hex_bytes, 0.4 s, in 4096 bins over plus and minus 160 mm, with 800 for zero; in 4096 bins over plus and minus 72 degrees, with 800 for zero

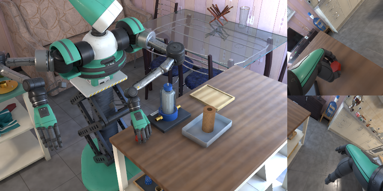R -391 758 837, 1 100 0, 45 0 -89, 96, tips 15 -12 123, 21 106 124, 4 106 125, -13 107 122, -28 104 102. L -74 943 1009, 0 100 0, -39 0 92, 34, tips 16 -24 124, 21 -72 125, 4 -73 125, -13 -67 121, -28 -69 109. Base. Camera 968, -3 57 82, 100 5 0

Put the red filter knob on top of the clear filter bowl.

8008008008008008000008008008008008008008008008008008008008008008006CA893557800801726CCB7E788C84D7FF7B38268027E48108008258007FF823800800800800
